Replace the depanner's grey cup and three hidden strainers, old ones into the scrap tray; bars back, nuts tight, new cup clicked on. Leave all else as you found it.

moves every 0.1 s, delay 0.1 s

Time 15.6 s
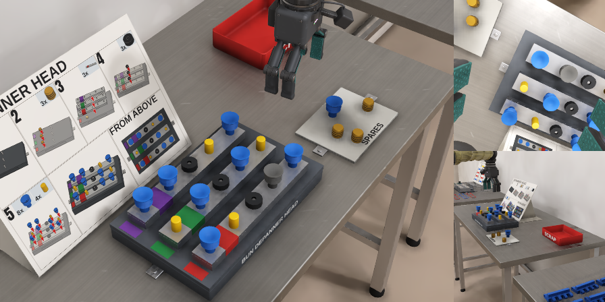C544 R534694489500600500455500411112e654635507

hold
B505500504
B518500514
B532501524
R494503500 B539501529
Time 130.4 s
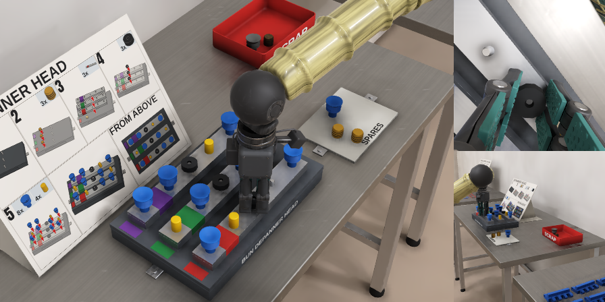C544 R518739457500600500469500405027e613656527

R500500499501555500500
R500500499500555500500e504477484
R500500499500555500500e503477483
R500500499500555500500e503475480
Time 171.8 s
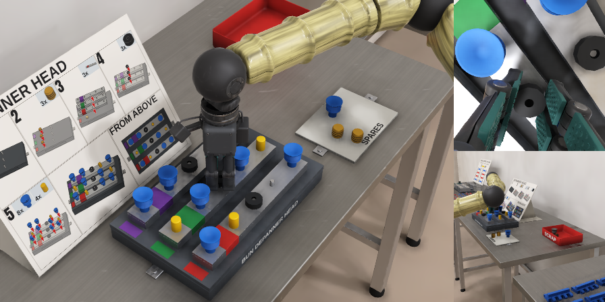C544 R502734469500600500500500600027e601686538

R508467515500509500500
R515479531500518500500e525498509
R521494545500525500500e535507515
R524501553500528499500e539510516
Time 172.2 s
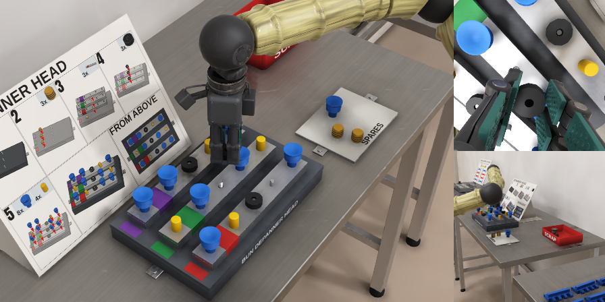C544 R508724482500600500524500597027e612684541

R524501552500529499500e539509514
R523500550501529500500e539510513
R524500551501529500500e538511511
R524501553501529500500e538512510
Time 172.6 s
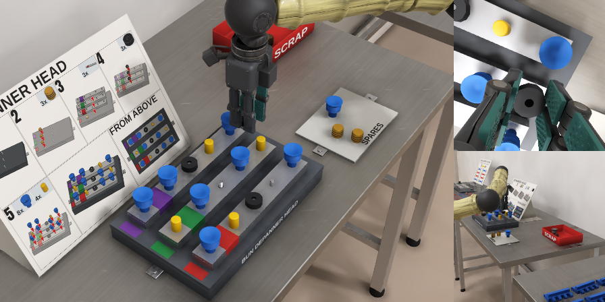C544 R517724501500600500558500581027e629689547

R523503551500528500500e534512508
R521512545500525499500e530514507
R517524537501521499500e524516506
R509539522501512500500e518519506
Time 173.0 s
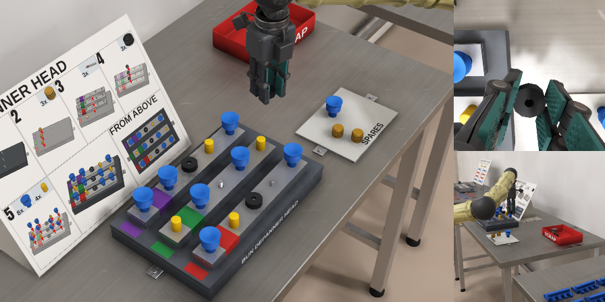C544 R527728522500600499585501552027e643695551

R503550508501504500500e509519505
R500548500
R500538498
R500526498
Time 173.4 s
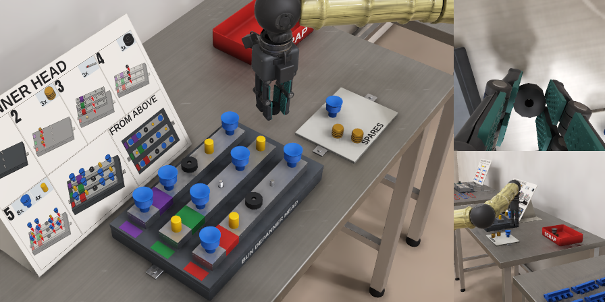C544 R528749526500600500589500546027e646702552

R500516499
R500508500
hold
hold
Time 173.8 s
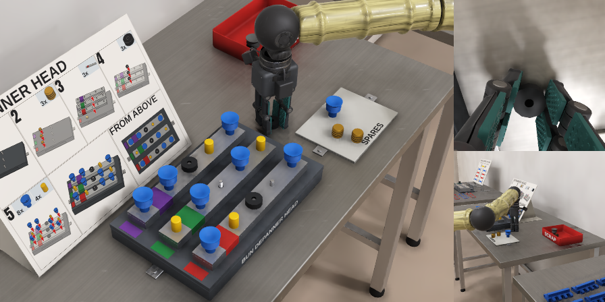C544 R528753526500600500589500546027e646703552

R500502499500500499514
hold
R500502499500500500500
hold
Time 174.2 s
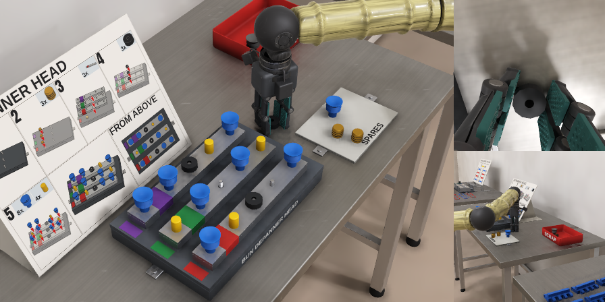C544 R528754526500600500589500546041e646703552

R500490499
R500478499
R500463499e497491498
R500449499e495487497
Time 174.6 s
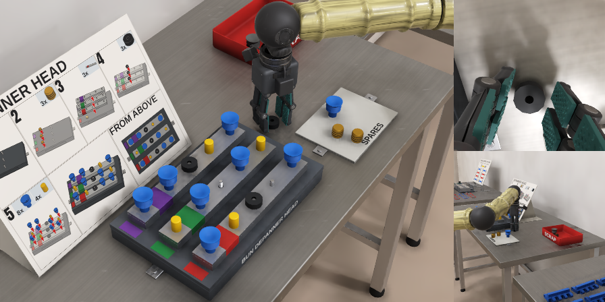C544 R528748526500600500589500546041e646701552

R497445493500504500515e490481495
R491451480500511500500e483476493
R483466464500519499500e474476492
R477484451500526499500e467476490
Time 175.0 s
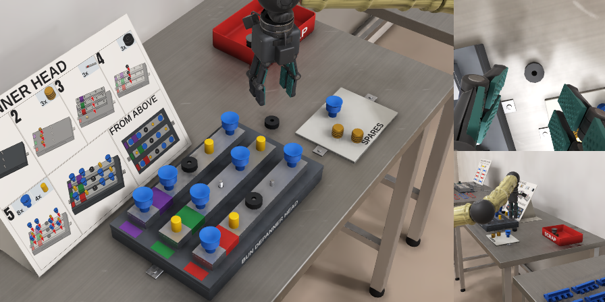C544 R526726521499600500593501535056e639691549

R474497444500530500500e464477488
R474500441501532500500e462477486
R474500441500532500500e460478484
R473500441500531501500e460478482
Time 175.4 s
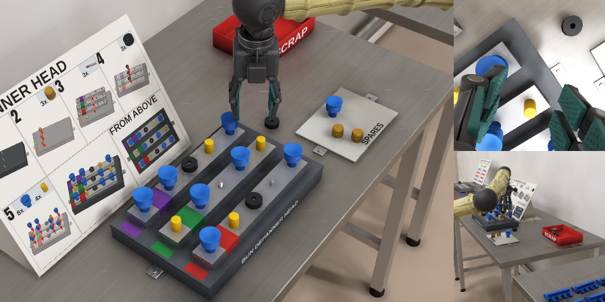C544 R514725494500600501599500485056e622681543

R475500444500530501500e461478480
R477500448499528501500e464479479
R482504458499522501500e472485483
R488510473499515500500e480493489
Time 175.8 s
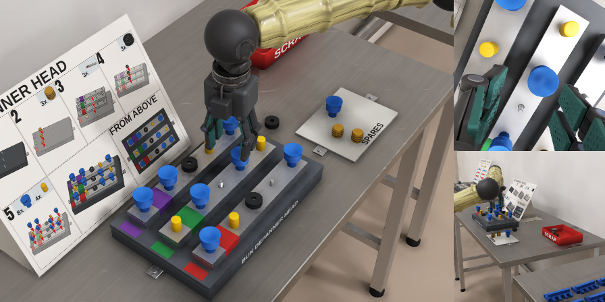C544 R505725474500600501587500450056e607673535

R494511487499508500500e489499495
R497506495
hold
hold
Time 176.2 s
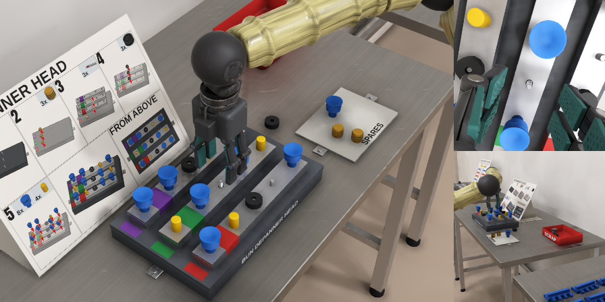C544 R502728468500600500581500441056e604672533

hold
R500512500
R500524500
R500530500e498512505
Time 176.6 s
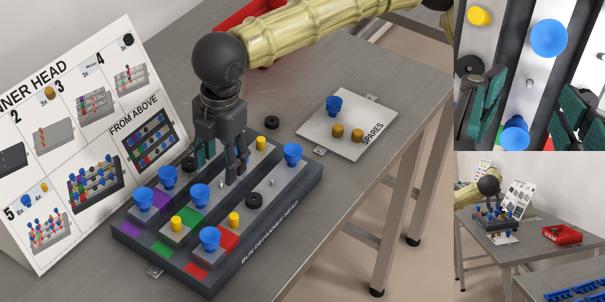C544 R502733468500600500581500442056e604674534

R500529500e497513505
R500523499e497510503
R500515499e498506502
R500507499
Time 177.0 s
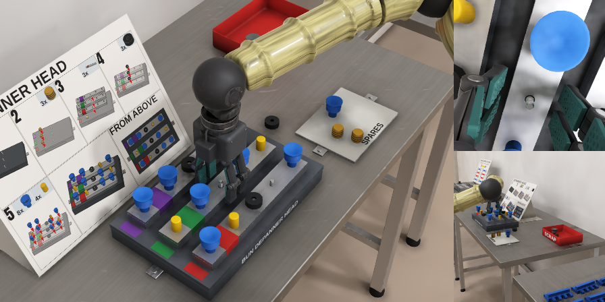C544 R502743468500600500581500442056e603678535

hold
hold
hold
R500499500500500500475
hold
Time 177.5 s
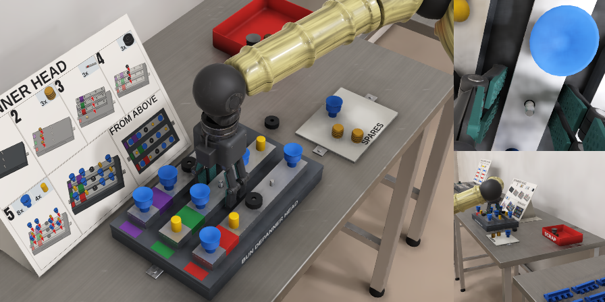C544 R502744468500600500581500442055e603678535

hold
hold
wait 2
R500496500
R500488500
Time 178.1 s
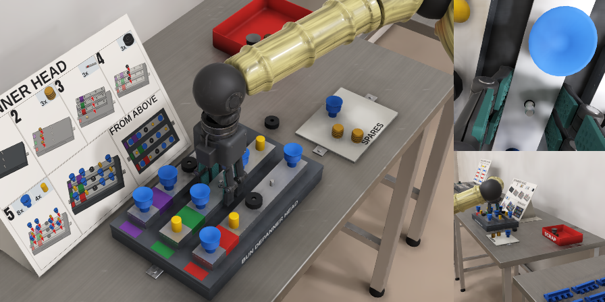C544 R502744468500600500581500442044e603678535

R500475499
R500465499e503488495
R506461494e506487496
R516463487e510486497
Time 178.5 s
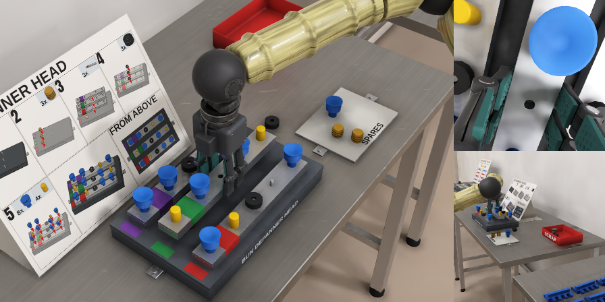C544 R503733468500600500581500442044e604673534

R529473479e514487499
R540486471e517490502
R545496466e517492503
R547499465e516493502
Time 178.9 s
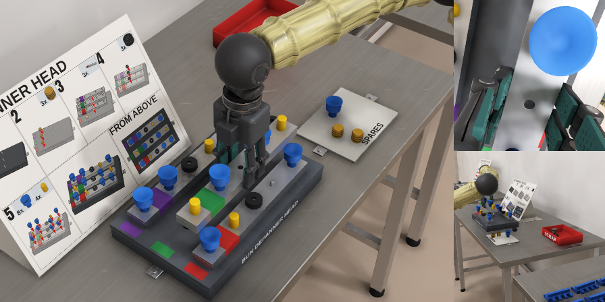C544 R516724458499600500581501441044e611669534

R544505468e513496502
R538516472e508500502
R526532480e500506503
R511546491e493514505
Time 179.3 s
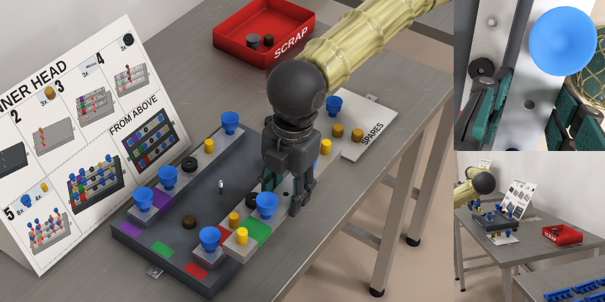C544 R534729446500600500581501442044e615668535

R502550498e490518506
R500545500500500500500e490518505
R500533500
R501521500
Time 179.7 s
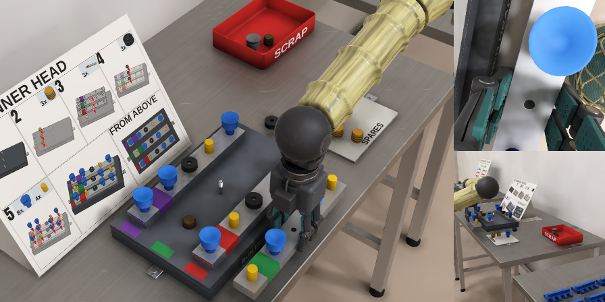C544 R535751445500600500581500442044e610675537

R500511499
hold
hold
R500500500
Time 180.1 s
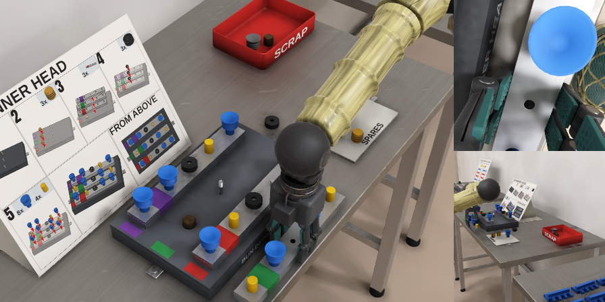C544 R535754444500600500581500442044e610676537

hold
R500502500500500500511
hold
hold
hold
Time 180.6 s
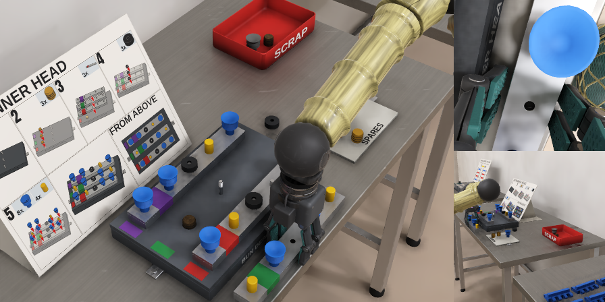C544 R535754445500600500581500442055e610676537

R500492499
R500480500
R500465500e508489498
R501451499e510484496
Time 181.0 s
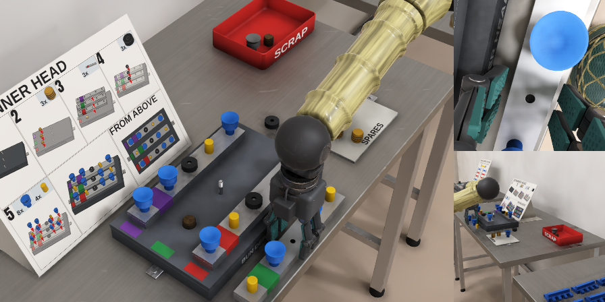C544 R535743445500600500581500442055e612673537

R494446500500500500483e507481493
R483449501e498481489
R467463503e485486487
R451483505e471492485
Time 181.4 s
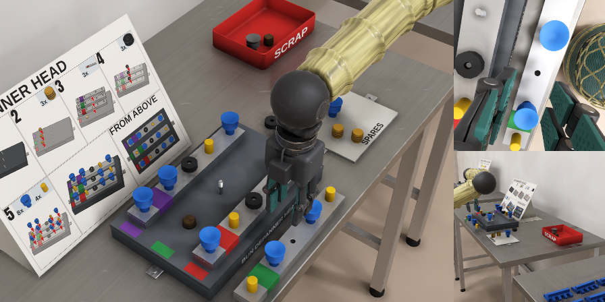C544 R525724446500600500581500442038e611666533

R441497506e463497483
R438502506e460500482
R439502506e461503482
R442503506e464503482
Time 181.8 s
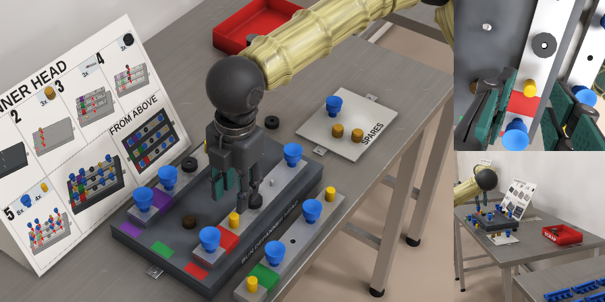C544 R503724448501600500581499442038e595666525

R454509505e471504485
R472516503e481507492
R487516501e490507498
hold
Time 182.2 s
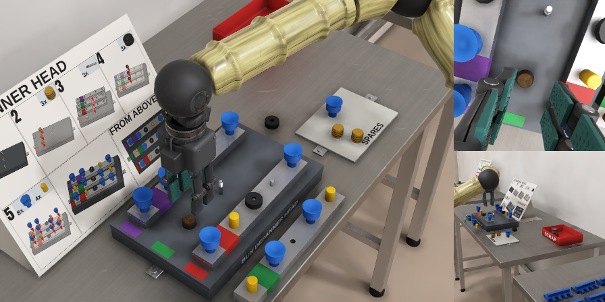C544 R489730450501600500581499442038e586668521

hold
hold
hold
R499501500
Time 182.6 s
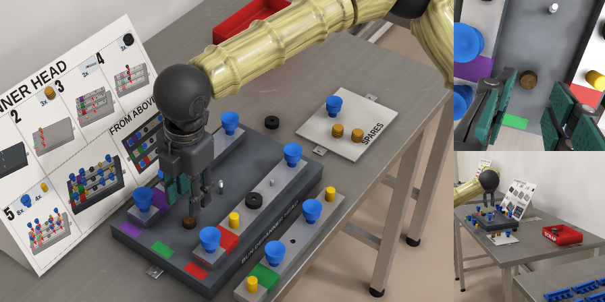C544 R489730450500600500581500442038e586668521

hold
R500501500
hold
R500500500
hold
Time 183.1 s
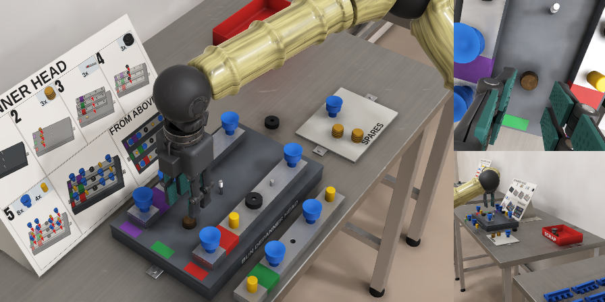C544 R489730450500600500581500442038e586669521

R500501499
R500510500
R500520500
R499526500e496511504
R499525500e496512504
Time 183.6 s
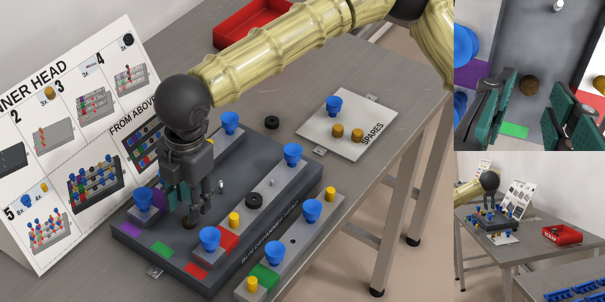C544 R489738450500600500581500442038e585671522

R500520500e497509503
R501513500
R501506499
R500502500
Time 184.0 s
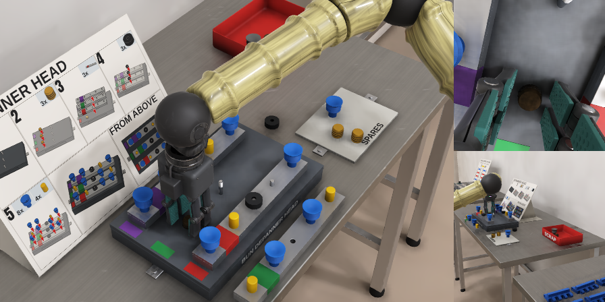C544 R489744450500600500581500442038e584674523

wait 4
R500499499
hold
R500499499
hold
hold
